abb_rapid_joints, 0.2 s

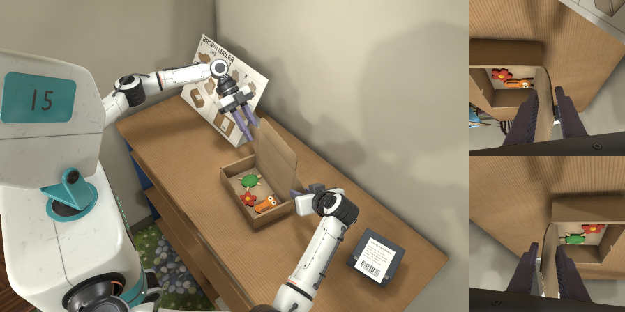R joints 74 29 -56 64 98 -76 -47, 633 -84 147, 17 68 -71, -97 26 1, 28. L joints 89 39 -85 52 128 -75 -69, 639 196 148, 15 -69 -71, 98 22 -1, 28. Torso joints 366. Base. Camera 180 -496 979, 32 58 -75, 87 -49 0
T_ROB_R: MoveAbsJ [73.9,29.0,-55.5,64.1,98.1,-75.7,-46.8], vmax, fine, tool0;
T_ROB_R: g_MoveTo 28.5;
T_ROB_L: MoveAbsJ [89.1,39.0,-85.3,52.0,128.3,-74.7,-69.1], vmax, fine, tool0;
T_ROB_L: g_MoveTo 28.2;
Set_torso [365.8];
Set_base [0.0,0.0,0.0];

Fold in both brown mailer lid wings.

T_ROB_R: MoveAbsJ [73.5,29.5,-55.6,65.7,97.9,-75.4,-45.8], vmax, fine, tool0;
T_ROB_R: g_MoveTo 22.5;
T_ROB_L: MoveAbsJ [88.9,40.1,-85.2,54.1,128.1,-73.9,-68.2], vmax, fine, tool0;
T_ROB_L: g_MoveTo 22.2;
Set_base [0.1,0.0,0.0];
